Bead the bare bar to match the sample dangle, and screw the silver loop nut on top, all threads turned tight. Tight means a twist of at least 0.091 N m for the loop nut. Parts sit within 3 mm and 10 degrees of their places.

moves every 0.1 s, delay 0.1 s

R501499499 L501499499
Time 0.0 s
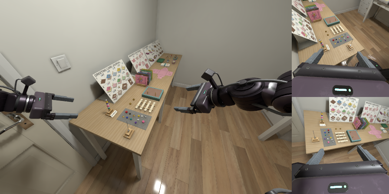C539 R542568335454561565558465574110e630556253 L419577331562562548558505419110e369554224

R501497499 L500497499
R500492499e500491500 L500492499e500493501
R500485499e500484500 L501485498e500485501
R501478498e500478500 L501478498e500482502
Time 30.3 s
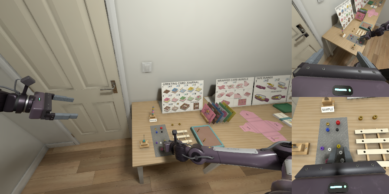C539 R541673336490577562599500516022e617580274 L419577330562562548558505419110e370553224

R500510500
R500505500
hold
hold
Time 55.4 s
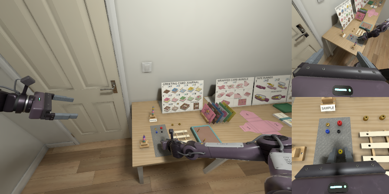C539 R538678342489577563599500517024e612581281 L419577330562562548558505419110e370553224

hold
hold
R501498499
R500493499
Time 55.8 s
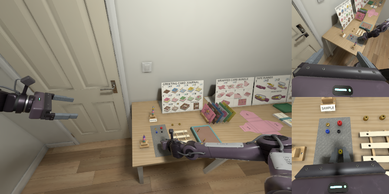C539 R538678342489577563599500517015e612581281 L419577330562562548558505419110e370553224

R498485498
R491475495500497500500
R483467492500494500500
R476464490500492500500
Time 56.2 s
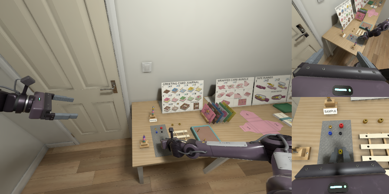C539 R536671341488577563598500519015e614579280 L419577330562562548558505419110e370553223

R472464488500491500500
R470464488500491500500
R469465488500491500500
R466467490500490500500
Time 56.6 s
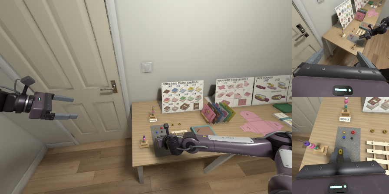C539 R524655336480577561595500532015e614576282 L419577330562562548558505419110e370553224

R463472494499489500500e479501523
R460479500499490500500
R461487504500492500500
R470493504500494500500
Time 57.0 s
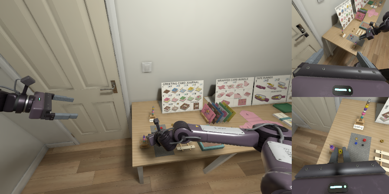C539 R507643335471577556589500546015e606576291 L419577330562562548558505419110e370553224

R482497503500496500500
R493499501
hold
hold
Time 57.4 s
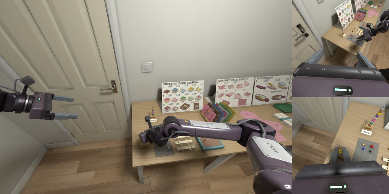C539 R498641336467577554586500552015e599578296 L420577330562562548558505419110e370553223

hold
R501504500
R501508500
R501511499501499500500
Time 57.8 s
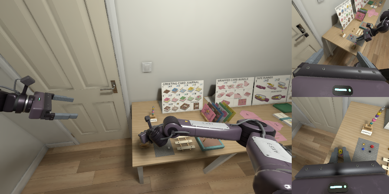C539 R498642336467577554586500552015e599579296 L420577330562562548558505419110e370553224

R502513498
R502512499
R501510499500500501510
R501505499
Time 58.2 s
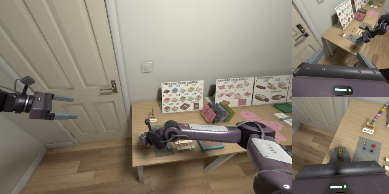C539 R498648336467577555585499552015e599580295 L420577330562562548558505419110e370553224

hold
hold
hold
hold
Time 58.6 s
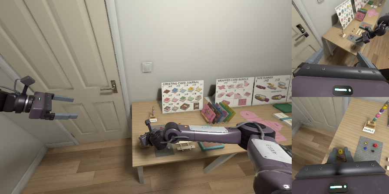C539 R498649336467577555585500552025e600580294 L420577330562562548558505419110e370553223

R505498493
R510496486
R521494483500502500500
R532493487501504500500
R538498505501507500500
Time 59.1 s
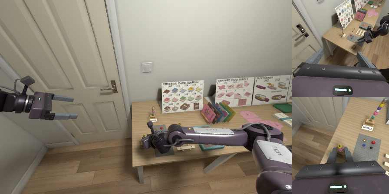C539 R503648331467577555586500551025e605579291 L420577330562562548558505419110e370553223

R536506525501509501500
R527514539502509501500
R516521544502508501500
R510524545501507501500e486507512
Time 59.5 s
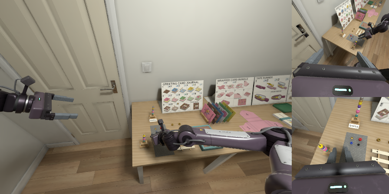C539 R518651343475575561592500539025e610576286 L419577331562562548558505419110e369554224

R508524543501507500500
R507522541502507500500
R506522536502506501500
R505520524501504501500
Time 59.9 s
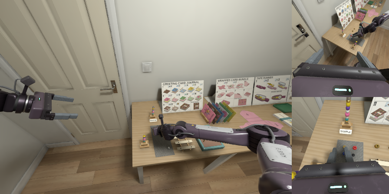C539 R521661360480574564595500530025e605579290 L420577330562562548558505419110e370553223

R503518512500503500500
R501515505
R500512501
R501507499
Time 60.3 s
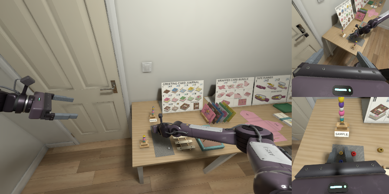C539 R522669368483574565597500526025e599583293 L420577330562562548558505419110e370553223

hold
hold
hold
R501507500
R501514501
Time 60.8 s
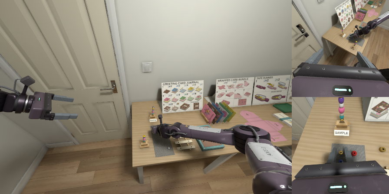C539 R522671368483574565597500526025e599584293 L420577330562562548558505419110e370553223

R501514500
R501510499501500501500
R501506499
R501501499
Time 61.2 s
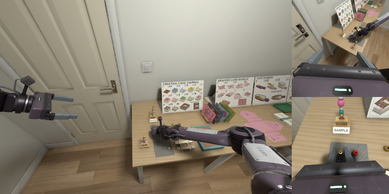C539 R522677368483573566597500526025e597587293 L420577330562562548558505419110e370553223

hold
R501499499500500500475
hold
hold
hold
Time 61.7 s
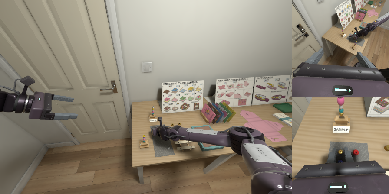C539 R522678368482573566597500526025e596587293 L420577330562562548558505419110e370553223

hold
hold
R501498499
R501492499
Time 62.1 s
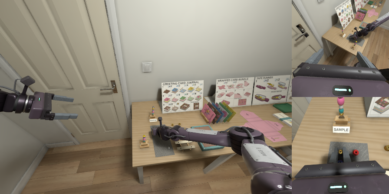C539 R522678368482573566597500526015e596587293 L420577330562562548558505419110e370553223

R500482498500499500500
R498468496500496500500
R496456494500493500500
R494450491500491500500
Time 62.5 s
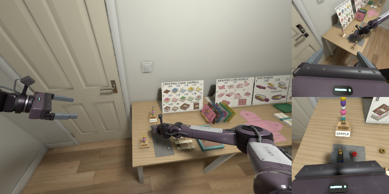C539 R521667367480573565595500530015e600583292 L420577330562562548558505419110e370553223

R491449488500490500500
R486454481500490500500e510480500
R480462473500490500500
R475475465500492500500
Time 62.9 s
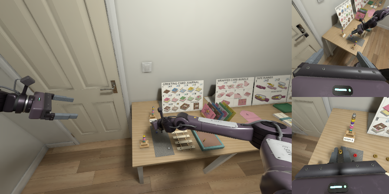C539 R516646361470573561590500544015e607574291 L419577330562562548558505419110e370553223

R472487460500495500500
R470495458500497500500
R472499460500497500500
R479500470
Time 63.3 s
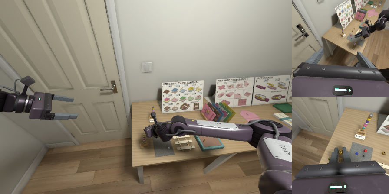C539 R503641343466573559586500550015e605574293 L420577330562562548558505419110e370553223

R487501480499498500500
R495500490
hold
hold
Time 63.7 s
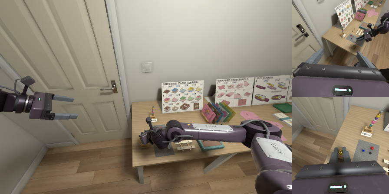C539 R498641336465574558585500552015e602577294 L420577330562562548558505419110e370553224

hold
R501504499
R501509499501501500500
R501510499
R501509499500500500510
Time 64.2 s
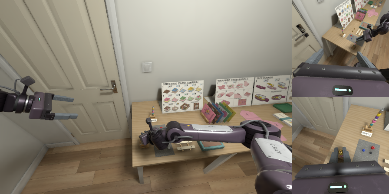C539 R498644336465573558586500552015e601578294 L420577330562562548558505419110e370553223

R501505499
hold
hold
hold
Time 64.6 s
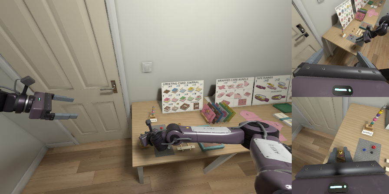C539 R498646336465574558586500552025e601579294 L420577330562562548558505419110e370553223

hold
R506497493
R511495486
R517498483498497498500
R521503485496493495500
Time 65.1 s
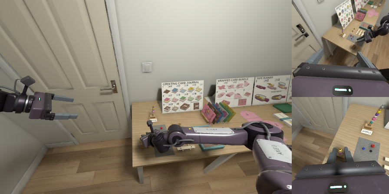C539 R500645333465574558586500552025e604578292 L420577330562562548558505419110e370553223

R522508492495489492500
R522512497494487490500
R523514499493487490500
R523514498493488490500
